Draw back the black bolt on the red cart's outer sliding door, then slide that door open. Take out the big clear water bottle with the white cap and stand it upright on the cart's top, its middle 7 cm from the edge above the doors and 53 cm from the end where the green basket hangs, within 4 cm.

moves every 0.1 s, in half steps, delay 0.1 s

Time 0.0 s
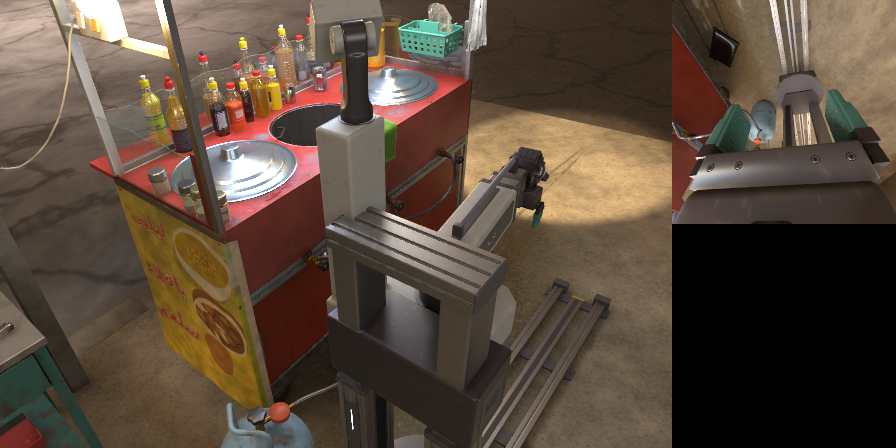C536 R629733562500600500577500436094e615684541

hold
B502500503
B508500510
B516500519
B525499529
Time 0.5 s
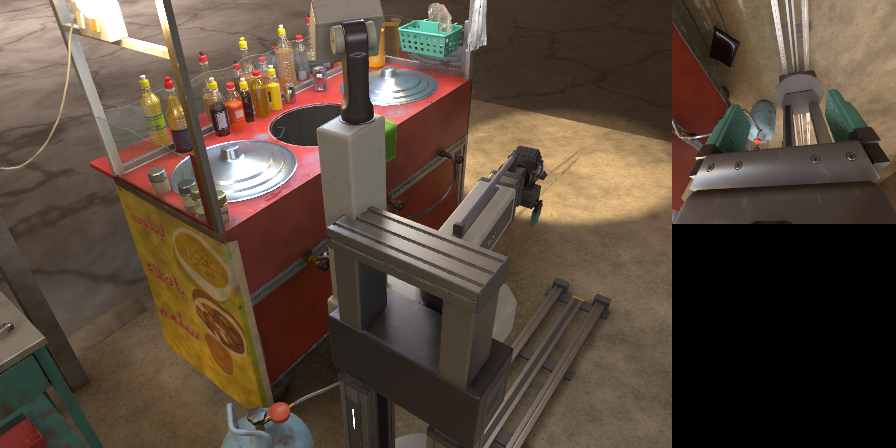C536 R629733565500600500578500437094e615684543

B533499539
B540498547
B546495555
B552493561
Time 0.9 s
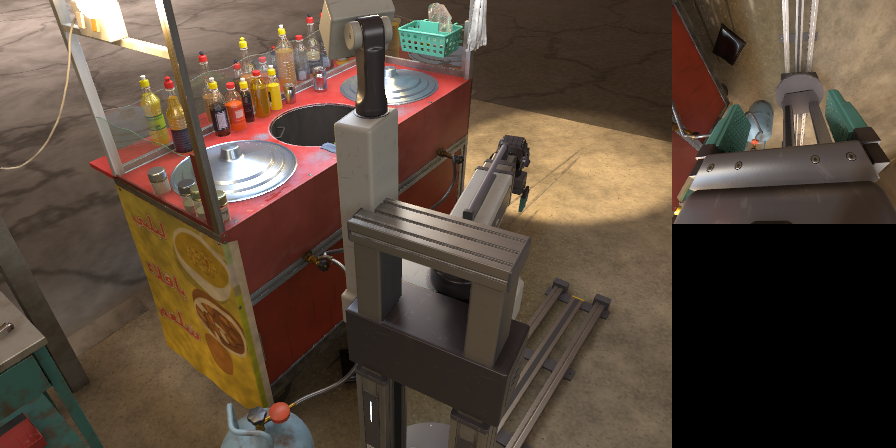C536 R624733585500600500585500448094e614684559

B557490566
B562486572
B565482575
B565477576
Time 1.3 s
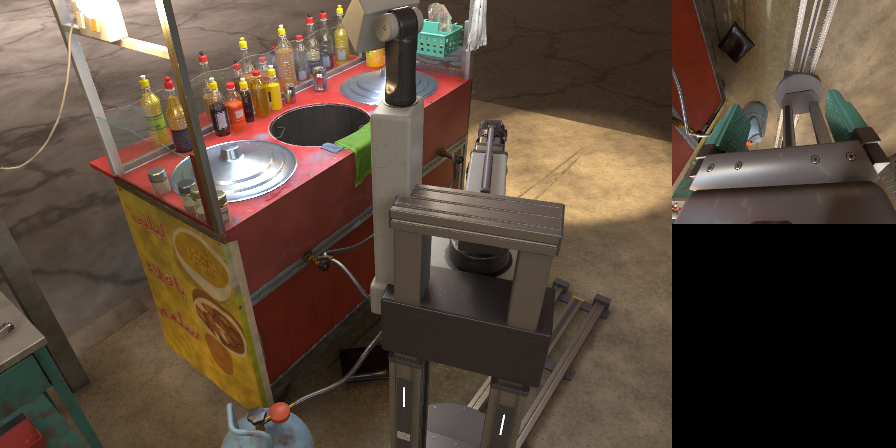C536 R617733610500600500593500464094e610684587

B564473577
B563470578
B559467576
B554465572
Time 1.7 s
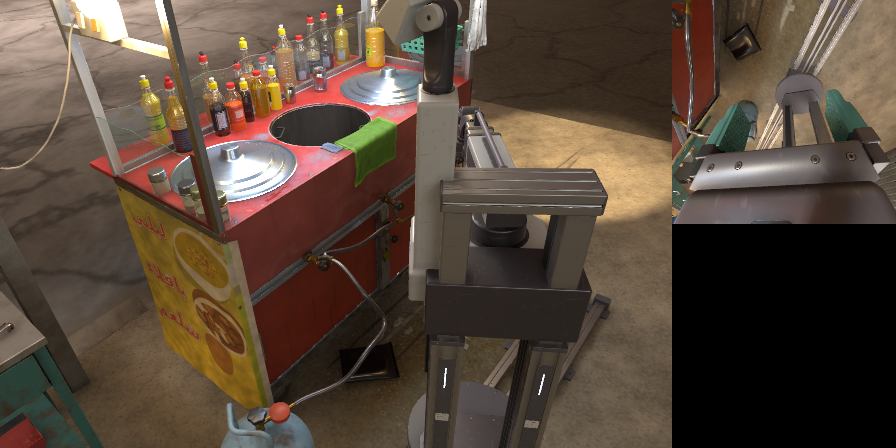C536 R606733639500600500599500486094e605684614

B549465568
B542467562
B535468556
B528472547
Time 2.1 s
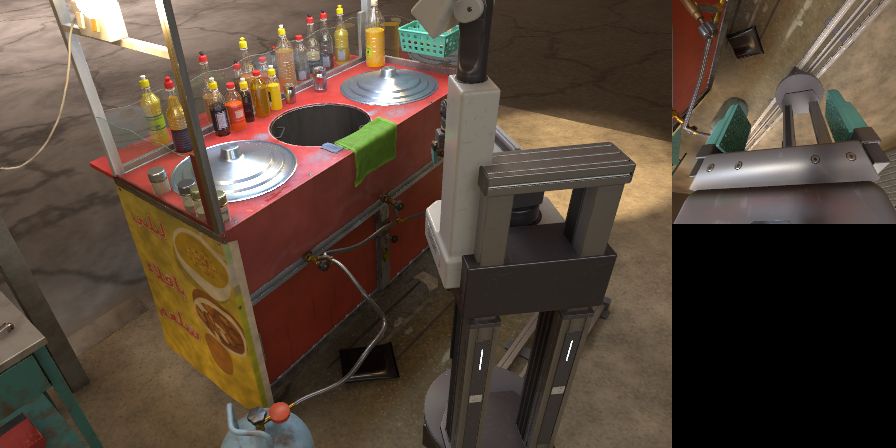C536 R595733659500600500600500509094e600684633

B523476540
B516481531
B511487521
B506493512
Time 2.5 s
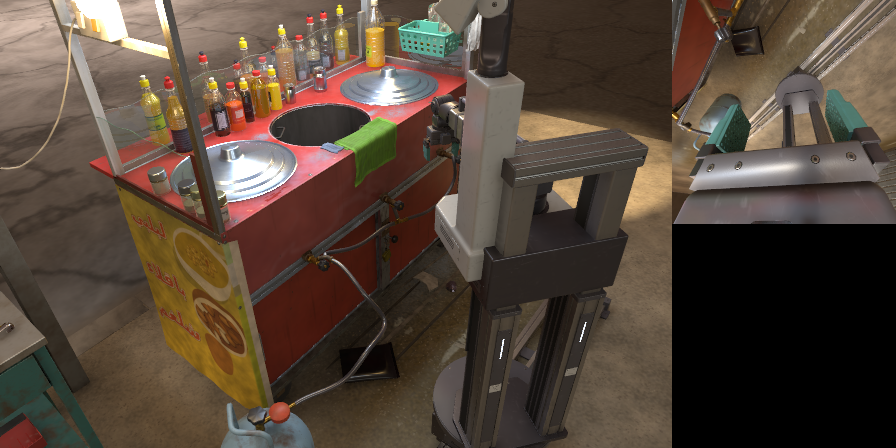C536 R589733666500600500598500520094e597684641

hold
hold
hold
hold
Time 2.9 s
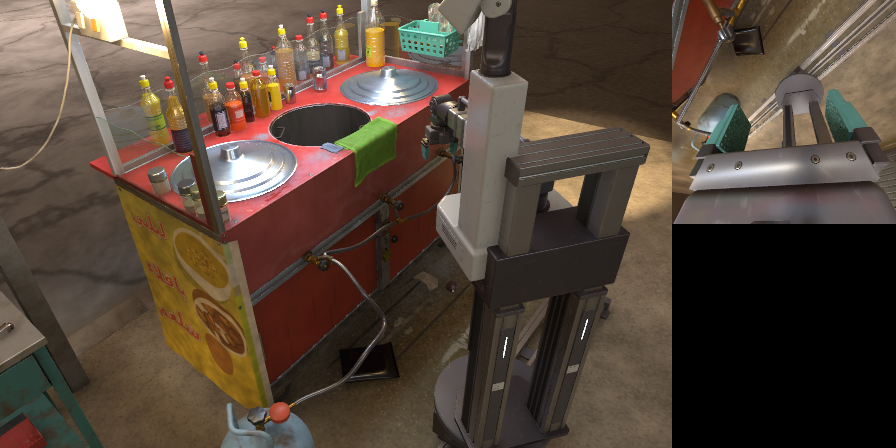C536 R588733666500600500598500522094e596684643

hold
hold
hold
R500502500
R500506500
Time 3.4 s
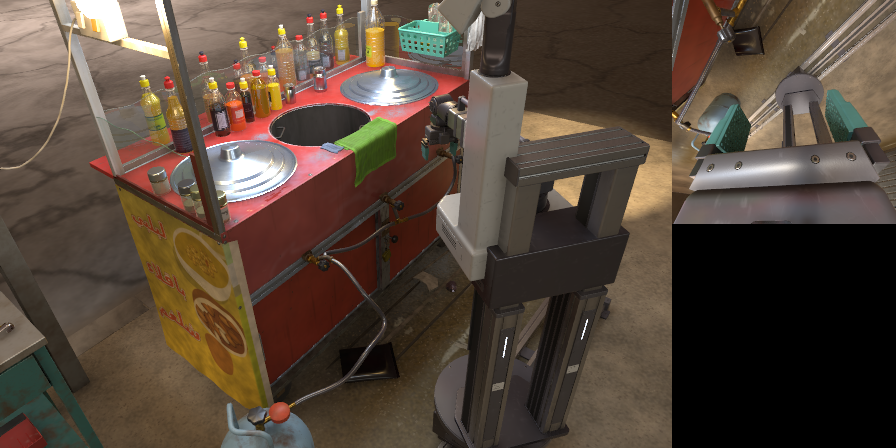C536 R588733666500600500598500522094e596684643

R500514500e500514500
R500522500e500522500
R500528500e500528500
R500536500e500536500
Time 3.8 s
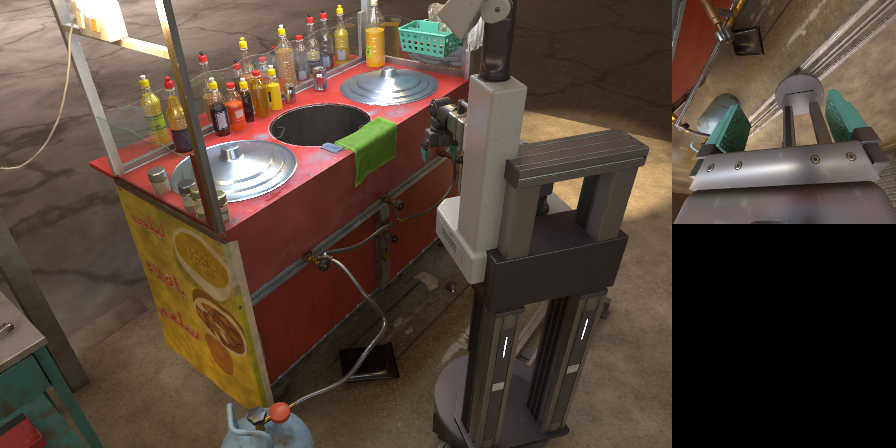C536 R588737666500600500598500522094e596687643

R500544500e500542500
R500550500e500546500
R500554500e500546500
R500560500e500546500
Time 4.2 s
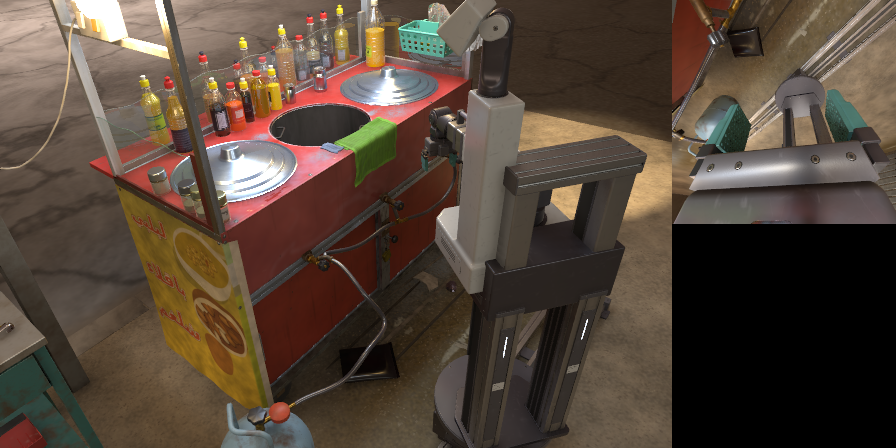C536 R588746666500600500598500522094e596696643

R500558500e500544500
R500558500e500544500
R500558500e500544500
R500558500e500544500
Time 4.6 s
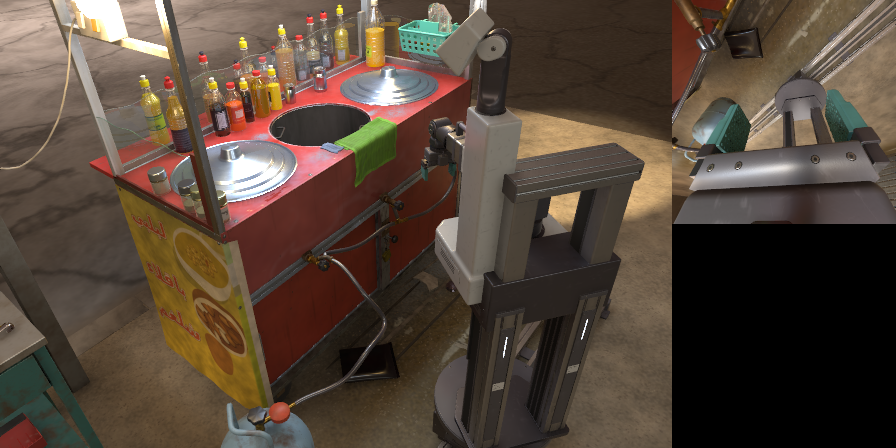C536 R588755666500600500598500522094e596706643

R500558500e500544500
R500558500e500544500
R500558500e500544500
R500558500e500544500
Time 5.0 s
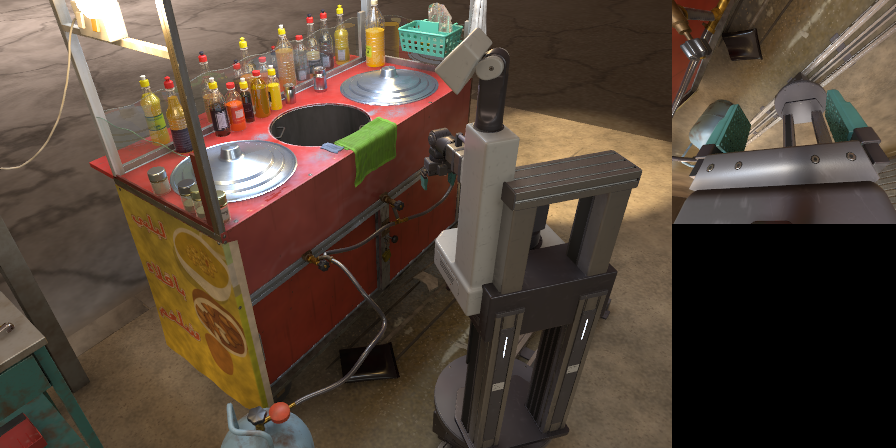C536 R588766666500600500598500522094e596716643

R500558500e500544500
R500558500e500544500
R500560500e500544500
R500558500e500544500
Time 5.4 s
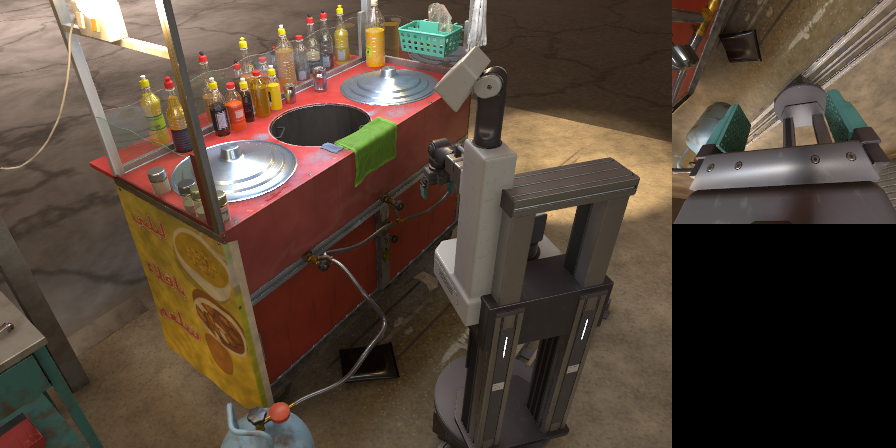C536 R588776666500600500598500522094e596726643

R500558500e500544500
R500560500e500544500
R500558500e500544500
R500558500e500544500
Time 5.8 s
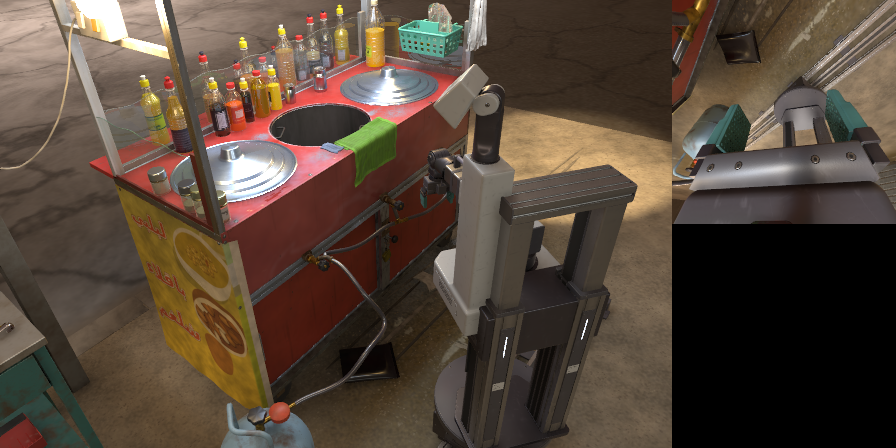C536 R588786666500600500598500522094e596736643

R500558500e500544500
R500558500e500544500
R500558500e500544500
R500558500e500544500
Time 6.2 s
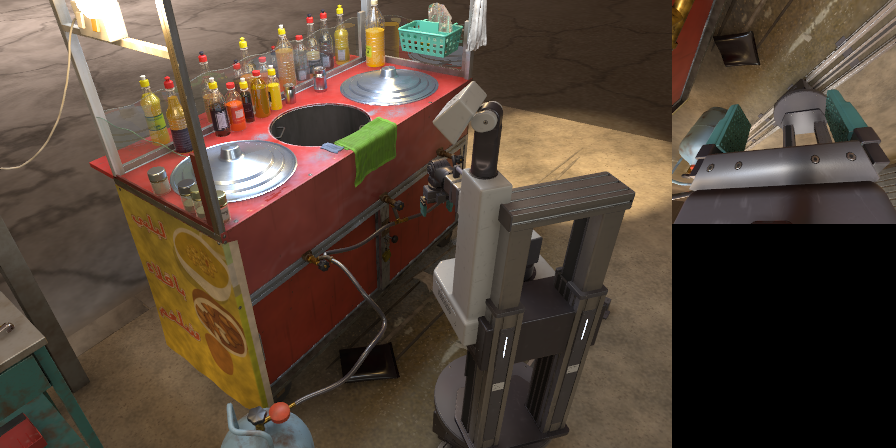C536 R588795666500600500598500522094e596746643

R500556500e500544500
R500558500e500544500
R500558500e500544500
R500558500e500544500
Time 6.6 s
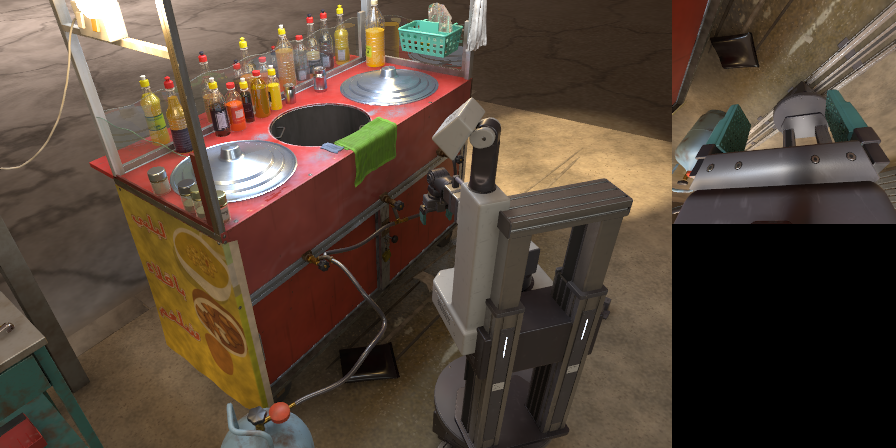C536 R588806666500600500598500522094e596756643

R500556500e500544500
R500550500e500544500
R500542500e500542500
R500530500e500530500
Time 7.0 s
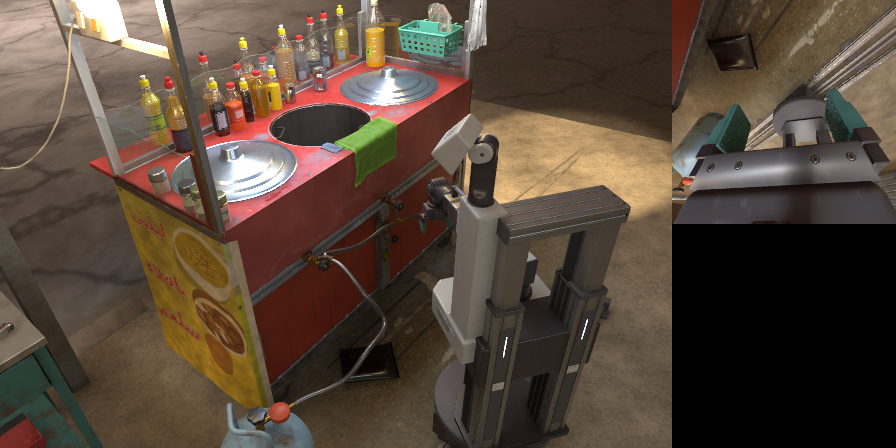C536 R588816666500600500598500522094e596766643

R500518500e500518500
R500508500
hold
hold
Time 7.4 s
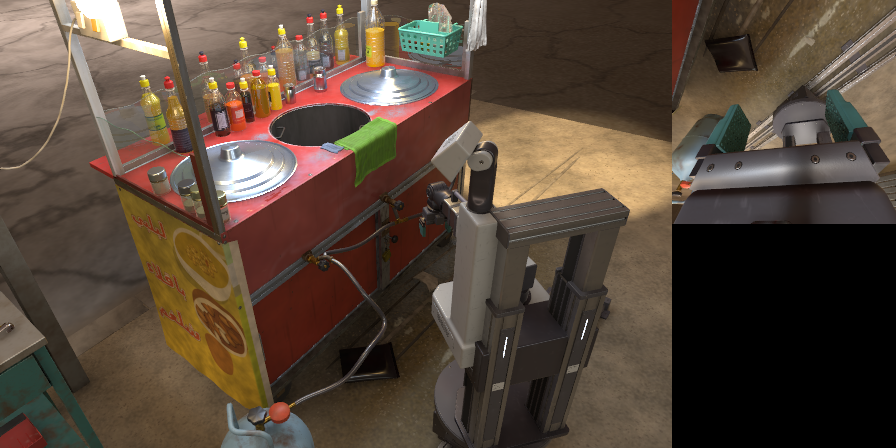C536 R588819666500600500598500522094e596771643

hold
R500504500
R500510500e500510500
R500518500e500518500
R500526500e500526500
R500534500e500534500
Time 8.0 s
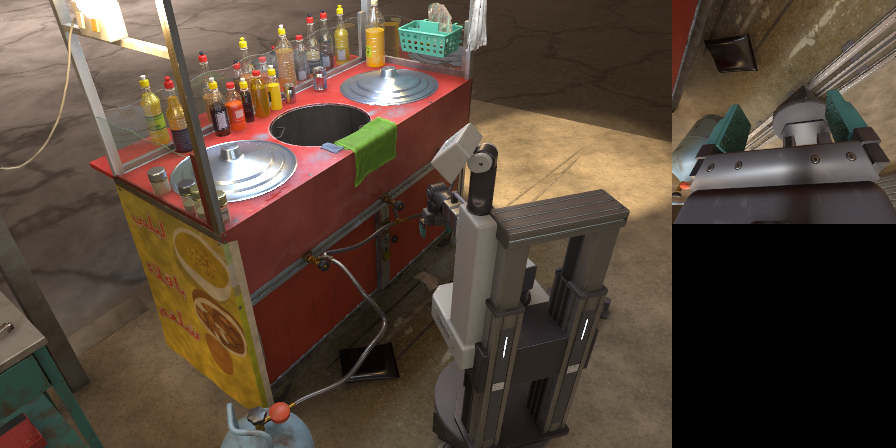C536 R588821666500600500598500522094e596772643

R500542500e500540500
R500548500e500544500
R500552500e500546500
R500558500e500544500
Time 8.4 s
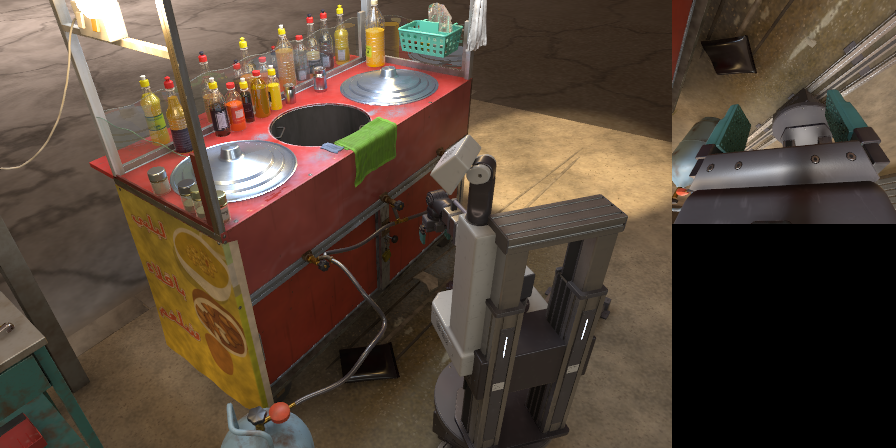C536 R588830666500600500598500522094e596781643

R500558500e500544500
R500560500e500544500
R500558500e500544500
R500560500e500544500
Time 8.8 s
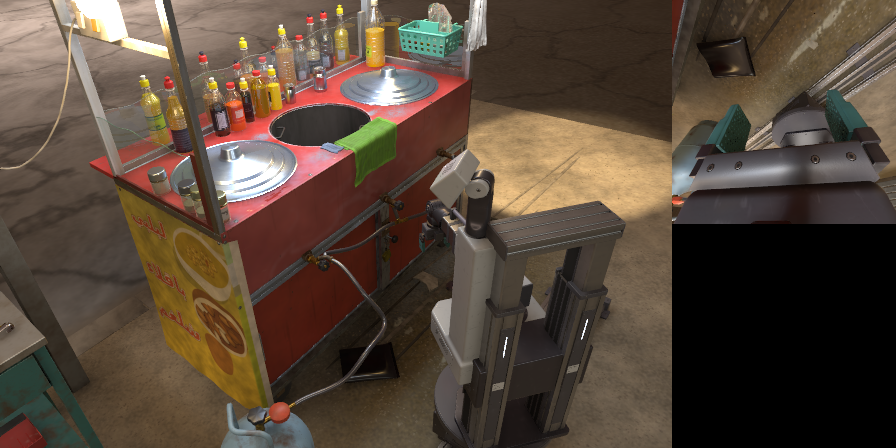C536 R588838666500600500598500522094e596791643

R500560500e500544500
R500558500e500544500
R500558500e500544500
R500558500e500544500
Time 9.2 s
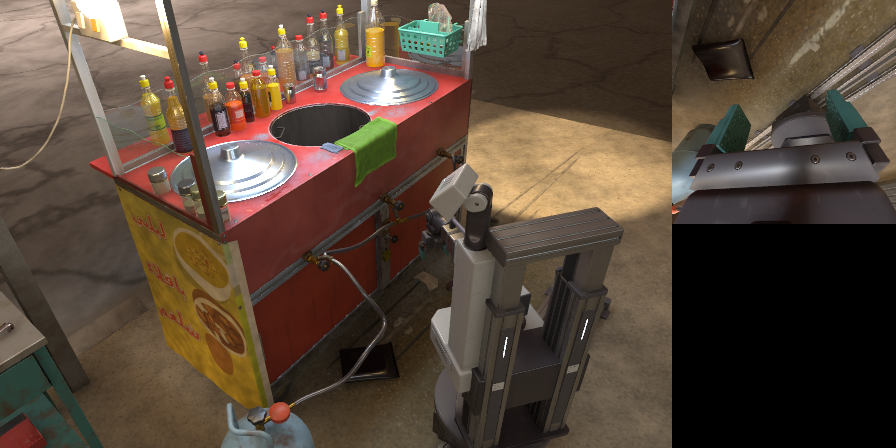C536 R588850666500600500598500522094e596801643

R500560500e500546500
R500560500e500546500
R500556500e500544500
R498558500e500544500
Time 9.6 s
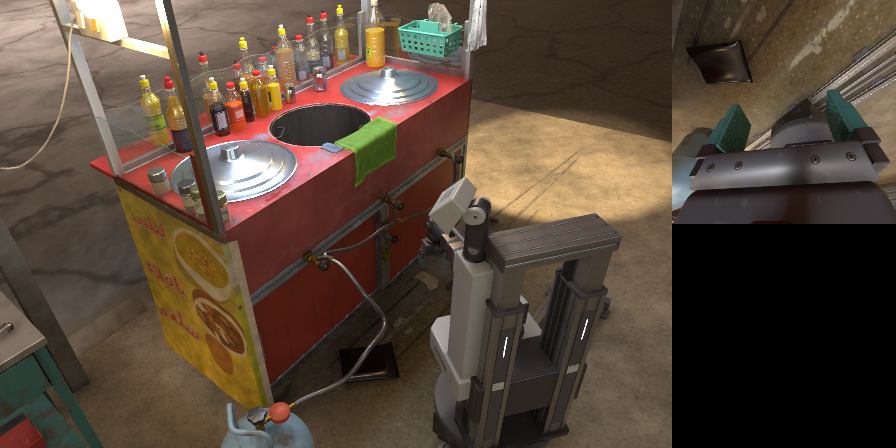C536 R588858666500600500598500522094e596811643

R498558500e500544500
R500556500e500544500
R500558500e500546500
R500560500e500546500
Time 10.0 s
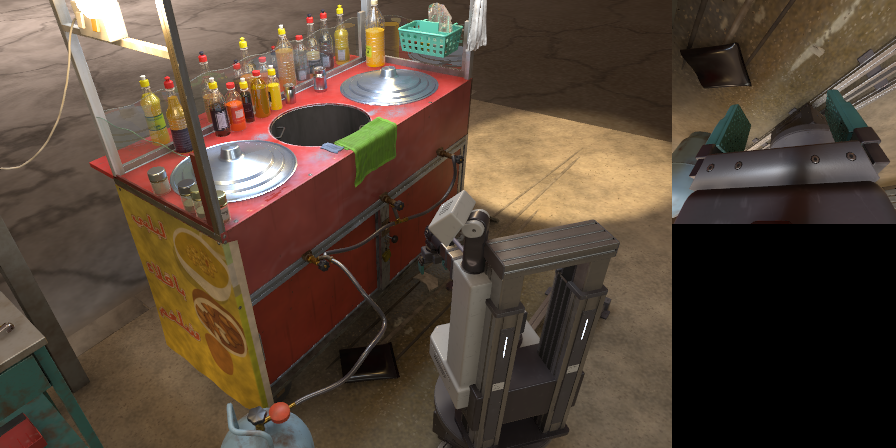C536 R588868666500600500598500522094e596821643

R500558500e500544500
R500558500e500546500
R500558500e500544500
R500558500e500544500
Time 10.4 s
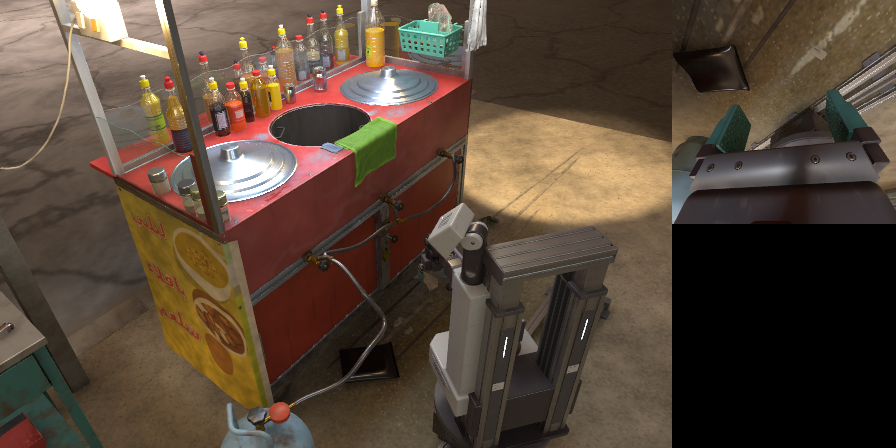C536 R588878666500600500598500522094e596831643

R500556500e500544500
R500558500e500544500
R500558500e500544500
R500558500e500544500
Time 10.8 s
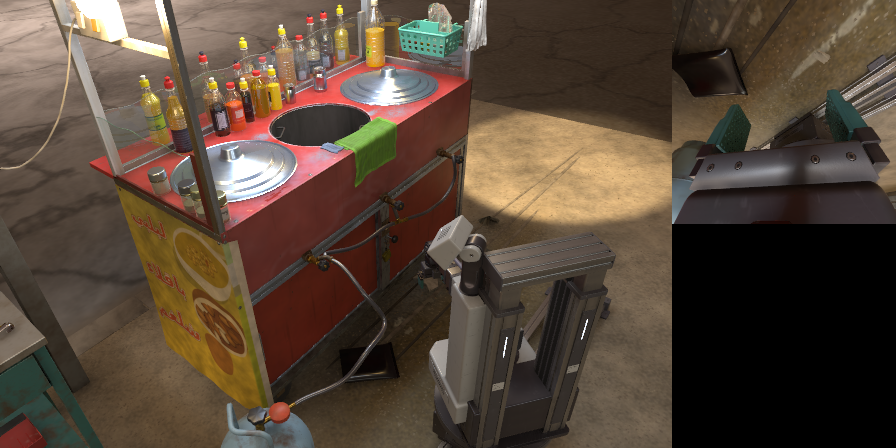C536 R588888666500600500598500522094e596841643

R500556500e500544500
R500552500e500544500
R500544500e500544500
R500534500e500534500
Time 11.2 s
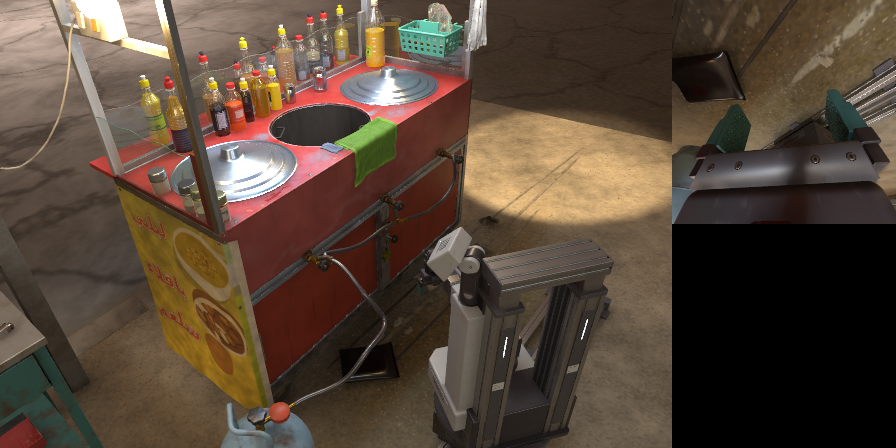C536 R588898666500600500598500522094e596851643

R500520500e500520500
R500510500e500510500
hold
hold
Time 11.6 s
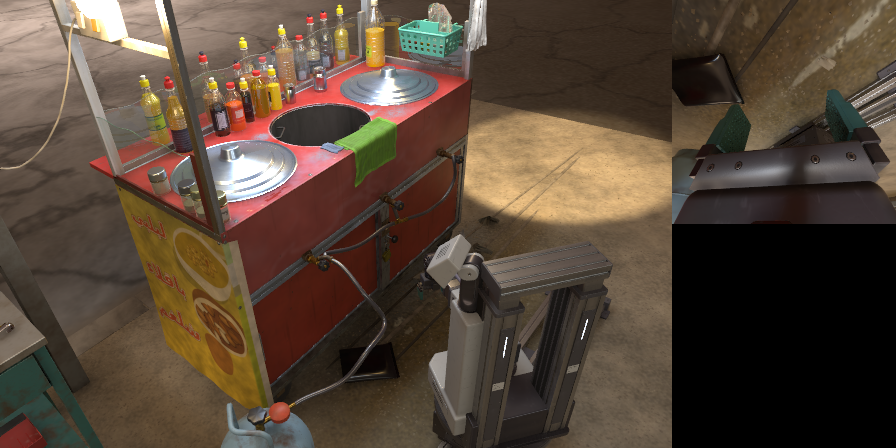C536 R588905666500600500598500522094e596856643

R496500511507498505464
R491498525516494509500
R486496536523492513500
R481492543528490516500
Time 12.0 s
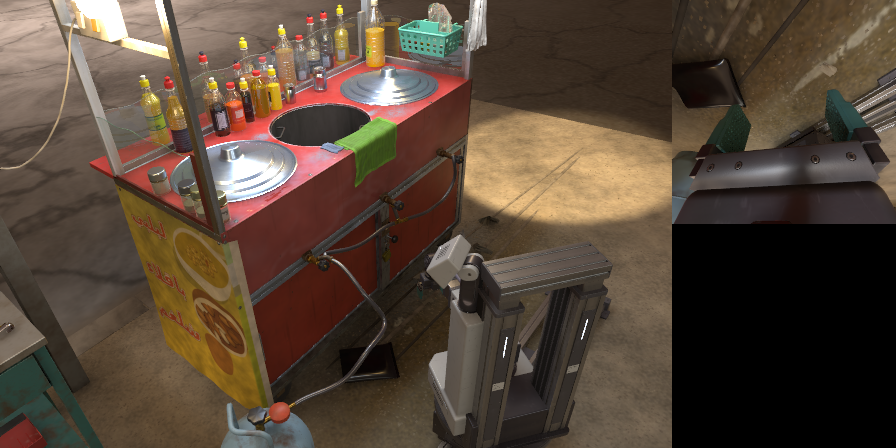C536 R587905669497600505597502524094e596856642

R480490546531488518500
R480486546531488520500
R479480544531490520500
R480476539531490520500
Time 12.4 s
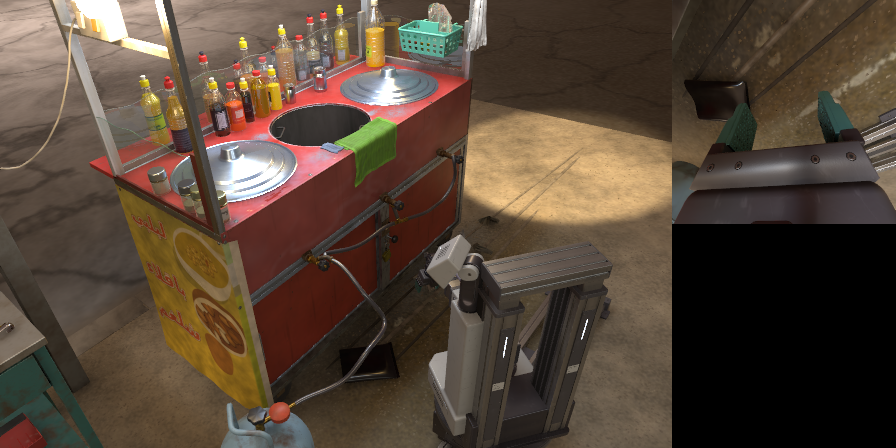C536 R583903678483595525594508533072e598856642

R480472537531488518500
R480470537531488518500
R479466535533490519500
R478462532533490519500
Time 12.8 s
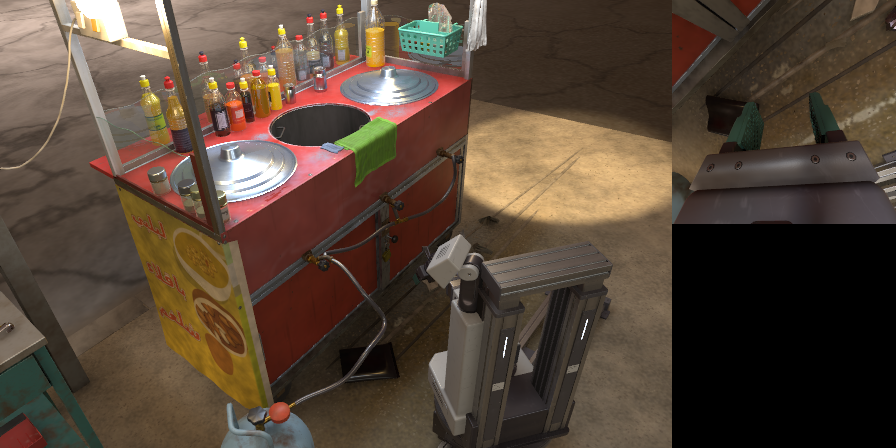C536 R579898685470586541590512541058e601856642

R479460527531488520500
R481456525531488520500
R481454523531488520500
R482452520531488520500
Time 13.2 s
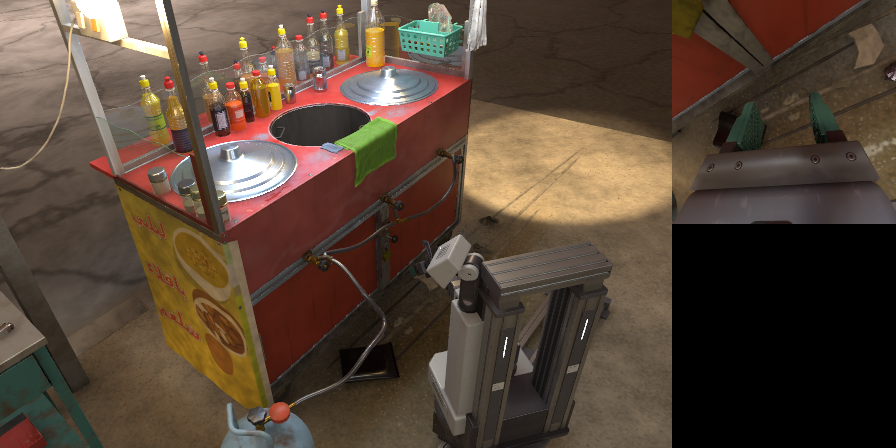C536 R574890692455570555585513551058e603856641

R483450516531490520500
R484448512533490519500
R488446509533488519500
R489444507531488520500
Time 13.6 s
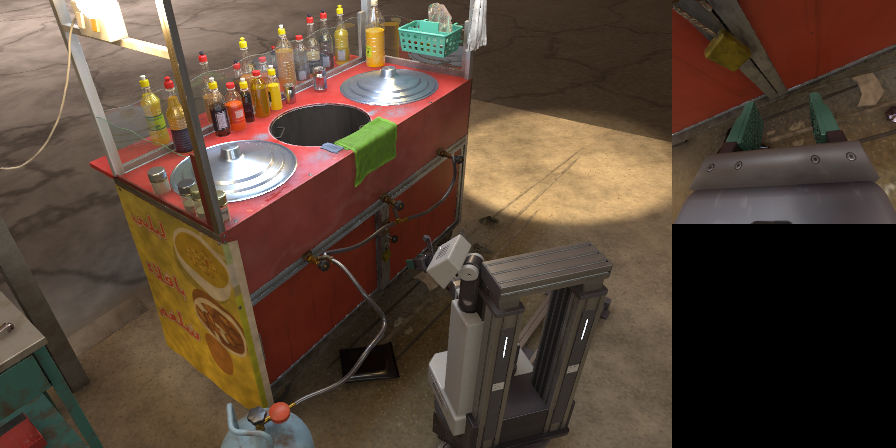C536 R570879696441547565578511562058e605856640

R490442502531490518500
R489442498531488518500
R492440494531488520500
R496442493531488520500
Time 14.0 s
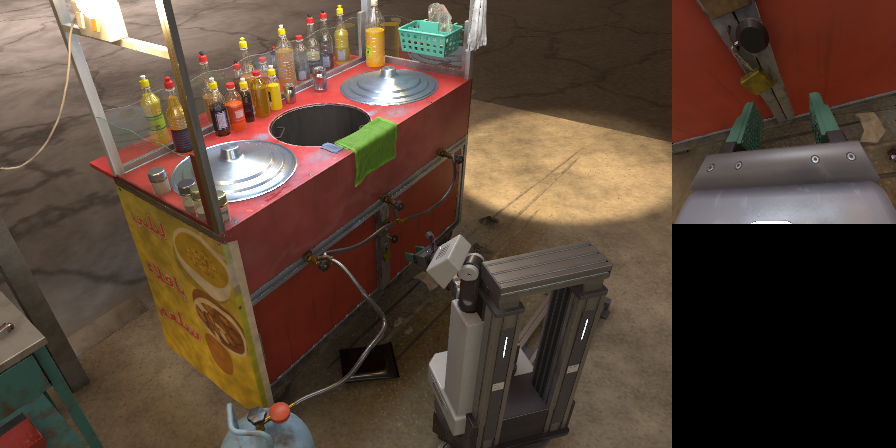C536 R568867697430523568571506570058e607856639

R498450490526490517500
R498460492522492514500
R499476494512496509500
R499490496
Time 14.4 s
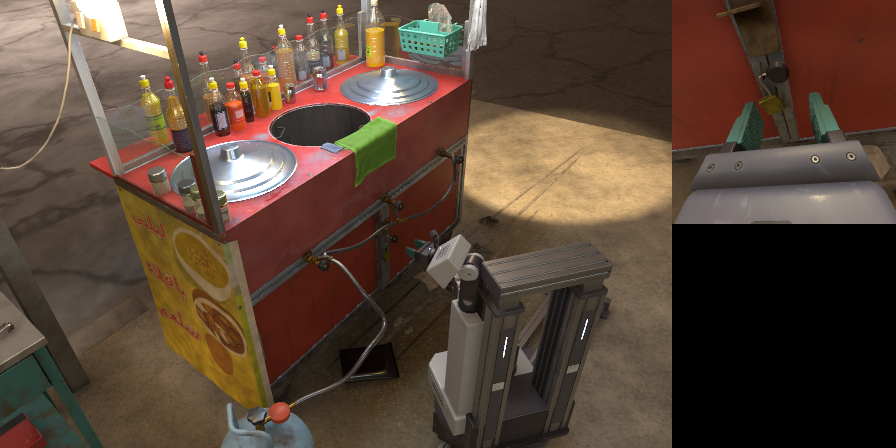C536 R567857695424503565565501576058e609856639

hold
hold
R483500514
R463500529
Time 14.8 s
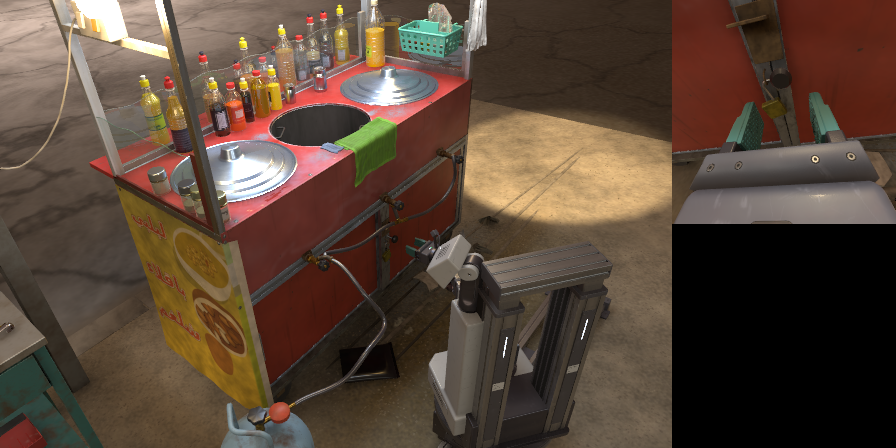C536 R567856695424500565565500576058e609856639

R448500541
R440500544
R444500541
R455500535
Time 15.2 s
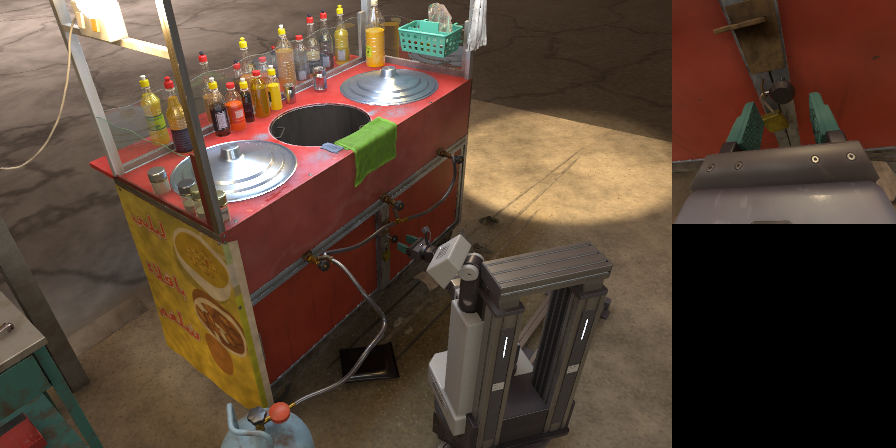C536 R557856702424500565565500576058e601856647

R467500526
R477500517
R490500508
R497500503
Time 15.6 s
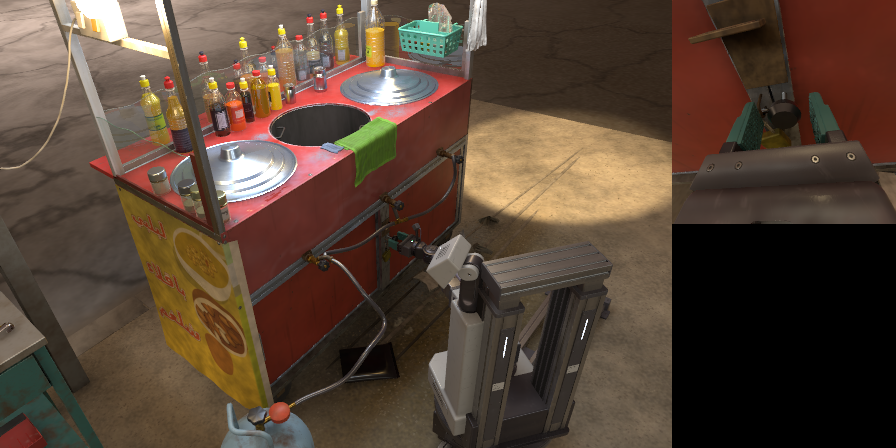C536 R549856708424500565565500576058e594856653

hold
R500500500500500500460
R500500500500500500460
R500500500500500500460
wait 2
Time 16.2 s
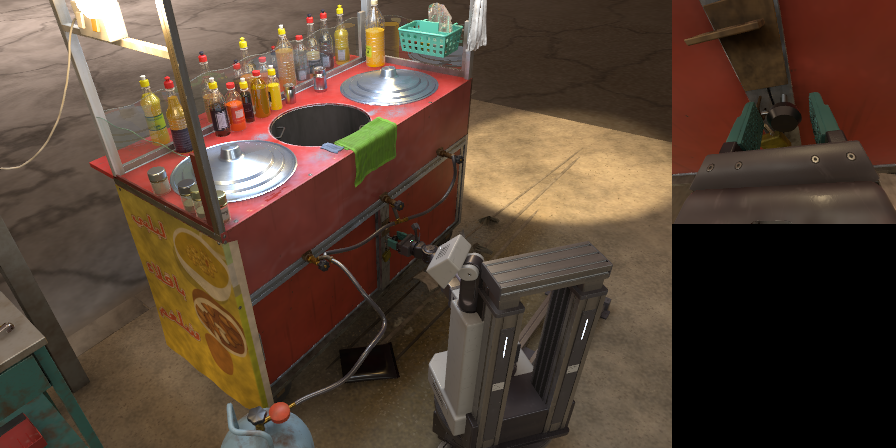C536 R549856709424500565565500576056e594856653

R500500500500500500460
R500500500500500500460
R500500500500500500490
R503500495500500500490
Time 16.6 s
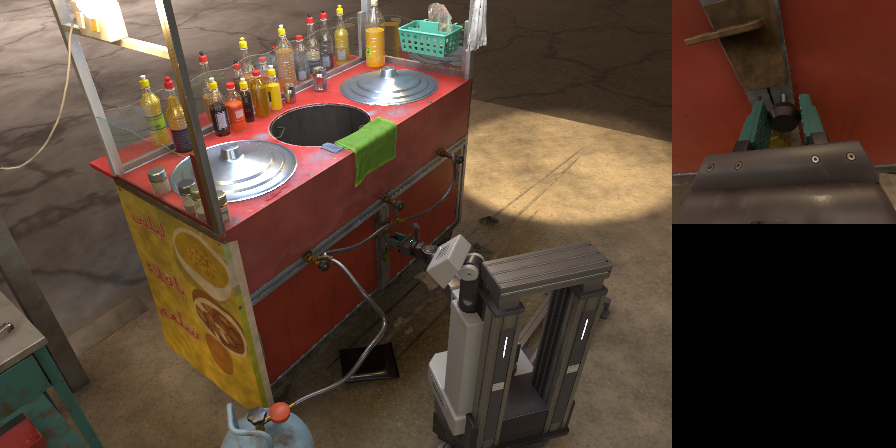C536 R549856709424500565565500576037e594856653

R512500489500500500490
R519500483
R526500478
R527500475
R524500478
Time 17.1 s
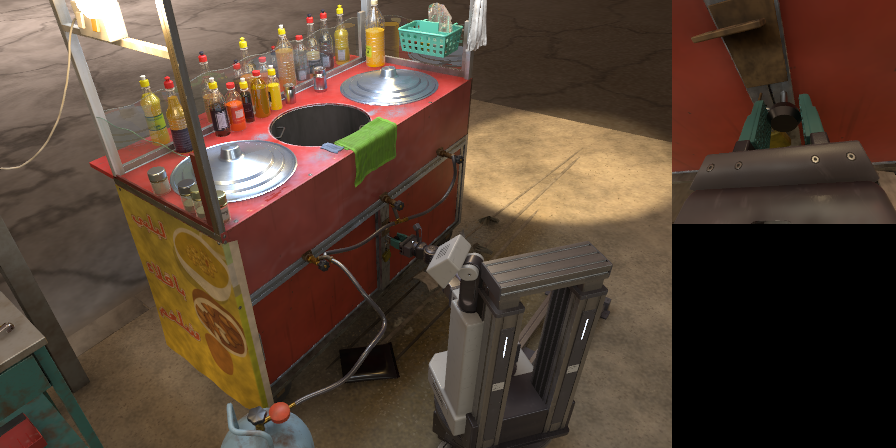C536 R551856707424500565565500576037e595856652

R519500483
hold
hold
hold
